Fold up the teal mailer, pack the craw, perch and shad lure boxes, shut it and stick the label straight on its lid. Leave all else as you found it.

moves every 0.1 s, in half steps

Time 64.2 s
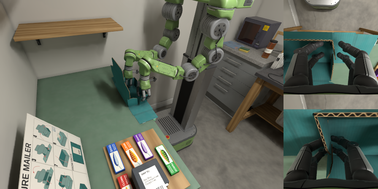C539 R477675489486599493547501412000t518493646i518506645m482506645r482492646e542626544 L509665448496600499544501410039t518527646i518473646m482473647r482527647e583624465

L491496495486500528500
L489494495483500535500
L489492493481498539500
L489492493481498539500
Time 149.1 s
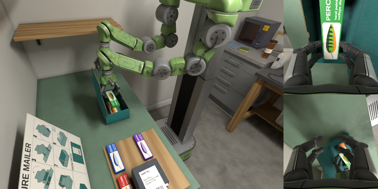C539 R443628475488599494599512493040t518472647i518528647m482528646r482472646e515598507 L456651438501600500410500456041t519529646i518472646m482472646r482529646e533601434

L497498505
hold
hold
hold
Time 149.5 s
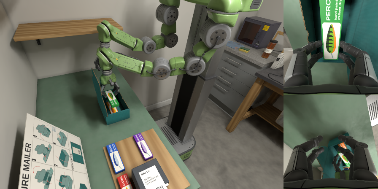C539 R443628475488599494599512493040t518472647i518528647m482528646r482472646e515598507 L456651438500600500410500456041t519529646i518472646m482472646r482529646e532601434

hold
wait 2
L504498497
hold
L504498497
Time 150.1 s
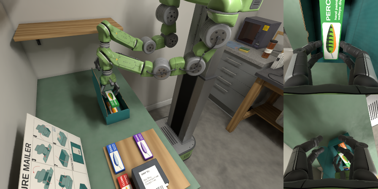C539 R443628475488599494599512493040t518472647i518528647m482528646r482472646e515598507 L456651438500600500410500456041t519529646i518472646m482472646r482529646e532601434

hold
hold
Lt500491497i500512497m500512497
L504514499500502500500
L502540498500506500500
